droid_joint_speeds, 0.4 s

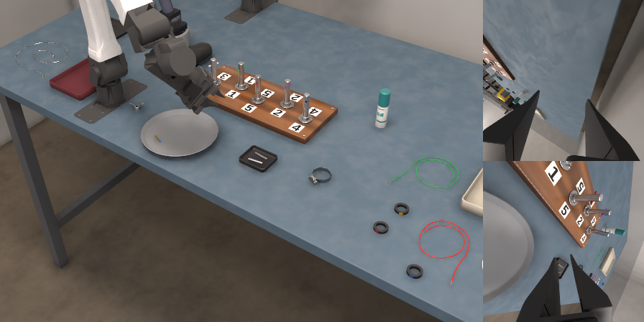R joints -13 -7 127 32 54 28, 368 -253 100, 50 49 -72, 34 66 68, 23. L joints -28 -5 116 56 53 -33, 331 349 107, 44 -44 -78, 26 89 -36, 75. Camera 1127 -1141 905, -47 60 -65, 80 60 -3

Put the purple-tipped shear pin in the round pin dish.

[0.26, 0.41, -0.39, 0.08, -0.25, -1.41, 0.79, 0.00, 0.00, 0.00, 0.00, 0.00, 0.00, 0.00]
